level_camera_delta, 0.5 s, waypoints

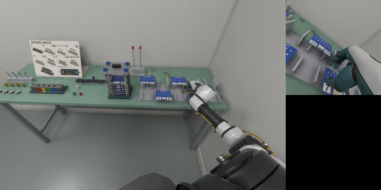R 319 609 631, 5 94 34, 8 -34 94, 28, tips 15 25 124, 24 68 126, 6 68 125, -10 41 66, -21 39 60. Base. Head -28 45. Camera 713, 0 71 70, 100 0 0

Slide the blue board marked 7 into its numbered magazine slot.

R576537496466494505501t500500500i500500500m500500500l499500499 B500500500
